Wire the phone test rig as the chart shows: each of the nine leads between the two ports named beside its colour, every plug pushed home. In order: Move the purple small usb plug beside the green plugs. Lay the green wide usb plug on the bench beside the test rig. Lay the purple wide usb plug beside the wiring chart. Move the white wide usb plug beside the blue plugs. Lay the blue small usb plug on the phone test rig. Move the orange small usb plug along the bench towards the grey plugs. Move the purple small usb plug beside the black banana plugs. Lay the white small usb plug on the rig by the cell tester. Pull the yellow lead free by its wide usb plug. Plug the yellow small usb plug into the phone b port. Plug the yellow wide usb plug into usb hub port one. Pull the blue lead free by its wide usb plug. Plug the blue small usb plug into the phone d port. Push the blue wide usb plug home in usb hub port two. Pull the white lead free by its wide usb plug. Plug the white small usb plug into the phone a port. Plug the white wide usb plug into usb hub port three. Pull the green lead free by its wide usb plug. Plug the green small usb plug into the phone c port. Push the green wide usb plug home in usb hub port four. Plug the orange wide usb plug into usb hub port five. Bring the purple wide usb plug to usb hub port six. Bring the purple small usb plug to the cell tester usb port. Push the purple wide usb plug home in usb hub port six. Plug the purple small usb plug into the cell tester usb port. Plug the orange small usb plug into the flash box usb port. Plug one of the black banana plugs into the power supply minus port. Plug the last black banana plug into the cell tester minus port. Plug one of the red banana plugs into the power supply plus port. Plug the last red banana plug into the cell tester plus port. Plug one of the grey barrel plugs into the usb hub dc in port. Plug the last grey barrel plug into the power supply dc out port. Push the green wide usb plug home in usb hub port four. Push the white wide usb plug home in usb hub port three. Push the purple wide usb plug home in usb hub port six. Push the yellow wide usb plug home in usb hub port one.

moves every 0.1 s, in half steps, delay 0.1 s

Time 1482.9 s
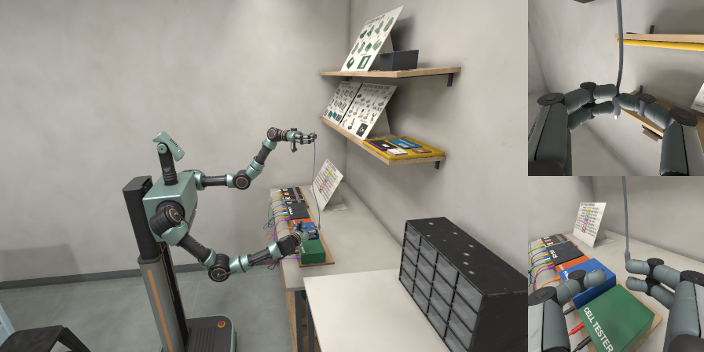C521 R542691554557514581582500442022t500480630i512519630m488519631e432702502 L554579571577500437563500577003t500512630i512493630m488491631e457640611

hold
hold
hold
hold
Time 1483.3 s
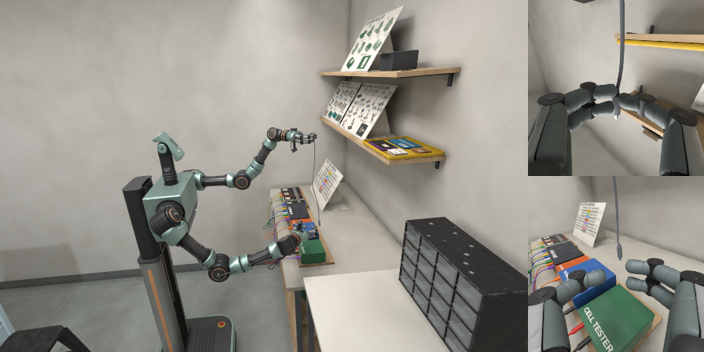C521 R542691554557514581582500442022t500480630i512519630m488519631e432702502 L554579571577500437563500577003t500512630i512493630m488491631e457640611

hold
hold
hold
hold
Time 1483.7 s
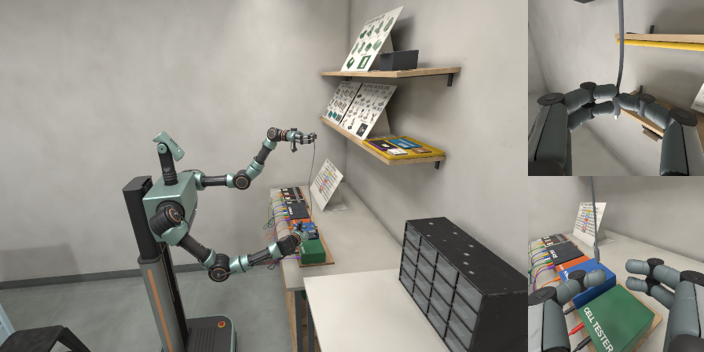C521 R542691554557514581582500442022t500480630i512519630m488519631e432702502 L554579571577500437563500577003t500512630i512493630m488491631e457640611

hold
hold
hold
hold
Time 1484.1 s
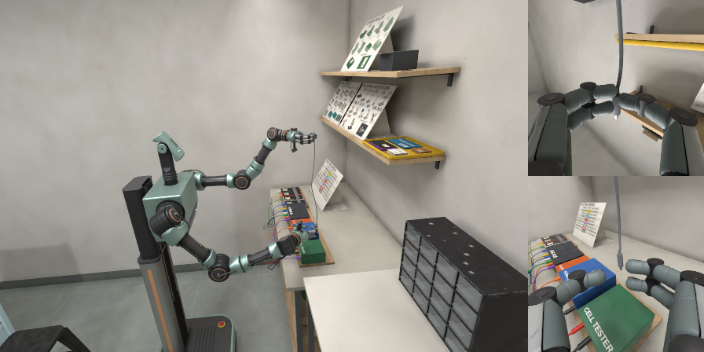C521 R542691554557514581582500442022t500480630i512519630m488519631e432702502 L554579571577500437563500577003t500512630i512493630m488491631e457640611

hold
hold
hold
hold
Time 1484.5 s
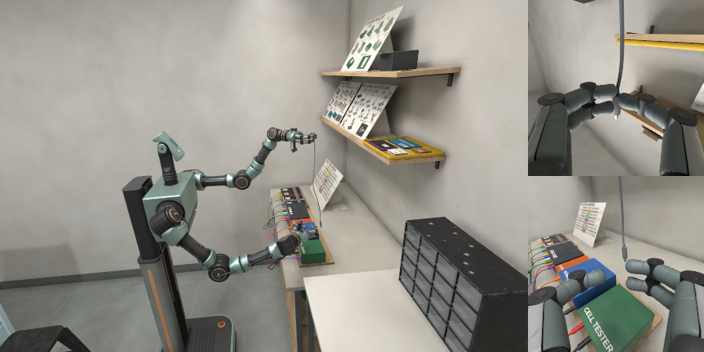C521 R542691554557514581582500442022t500480630i512519630m488519631e432702502 L554579571577500437563500577003t500512630i512493630m488491631e457640611

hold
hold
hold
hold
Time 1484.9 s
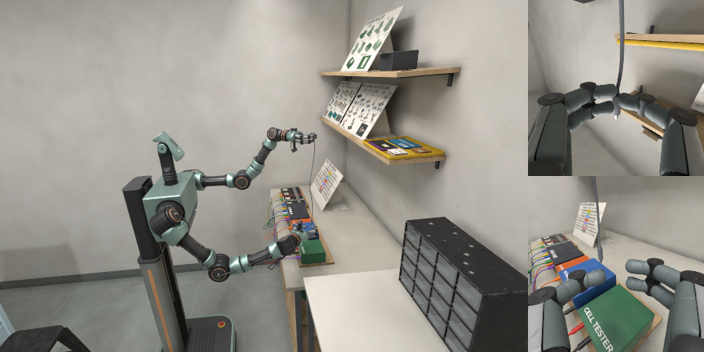C521 R542691554557514581582500442022t500480630i512519630m488519631e432702502 L554579571577500437563500577003t500512630i512493630m488491631e457640611

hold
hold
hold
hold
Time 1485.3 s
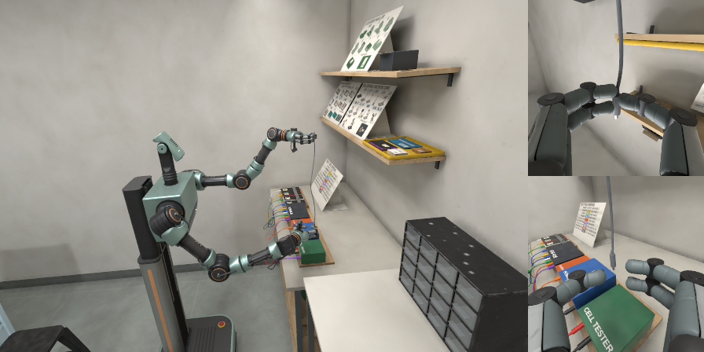C521 R542691554557514581582500442022t500480630i512519630m488519631e432702502 L554579571577500437563500577003t500512630i512493630m488491631e457640611

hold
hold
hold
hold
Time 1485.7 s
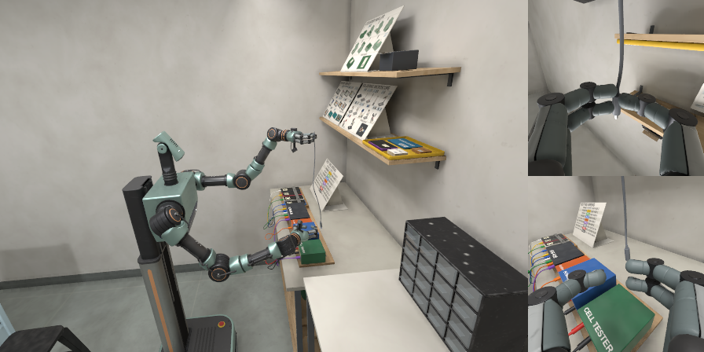C521 R542691554557514581582500442022t500480630i512519630m488519631e432702502 L554579571577500437563500577003t500512630i512493630m488491631e457640611

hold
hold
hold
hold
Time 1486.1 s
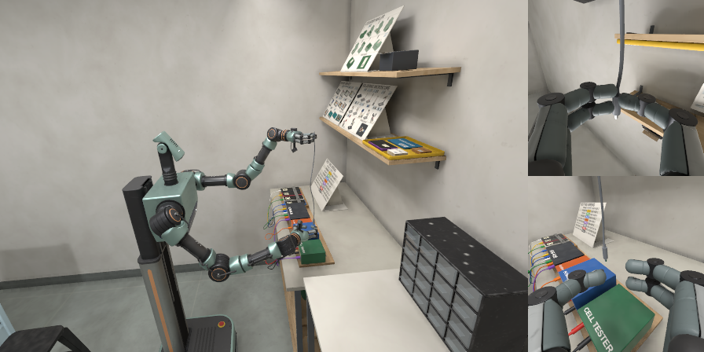C521 R542691554557514581582500442022t500480630i512519630m488519631e432702502 L554579571577500437563500577003t500512630i512493630m488491631e457640611

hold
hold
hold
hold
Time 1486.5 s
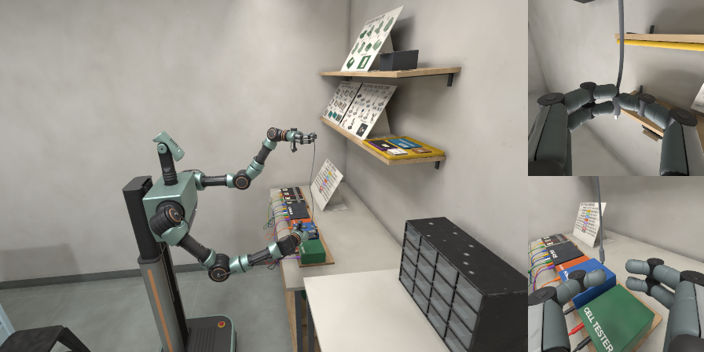C521 R542691554557514581582500442022t500480630i512519630m488519631e432702502 L554579571577500437563500577003t500512630i512493630m488491631e457640611

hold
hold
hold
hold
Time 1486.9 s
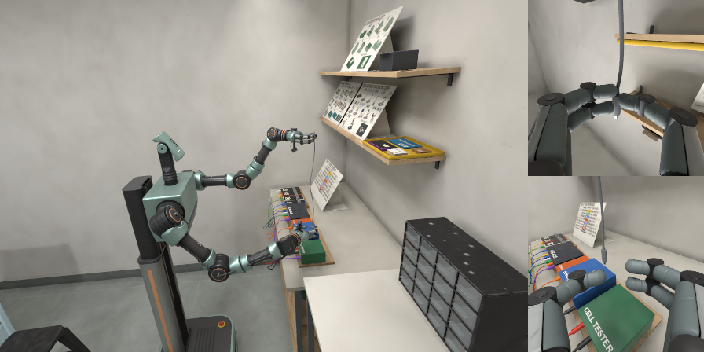C521 R542691554557514581582500442022t500480630i512519630m488519631e432702502 L554579571577500437563500577003t500512630i512493630m488491631e457640611

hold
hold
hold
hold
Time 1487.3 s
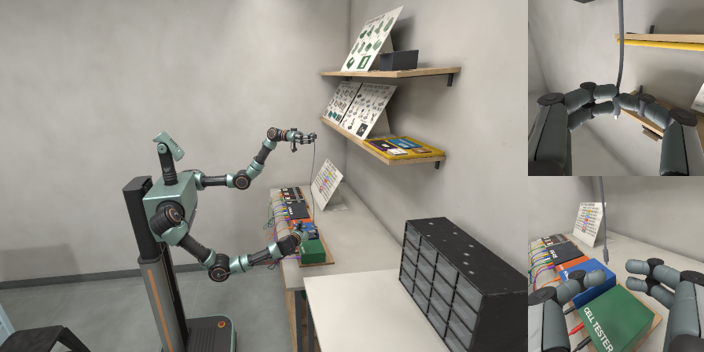C521 R542691554557514581582500442022t500480630i512519630m488519631e432702502 L554579571577500437563500577003t500512630i512493630m488491631e457640611

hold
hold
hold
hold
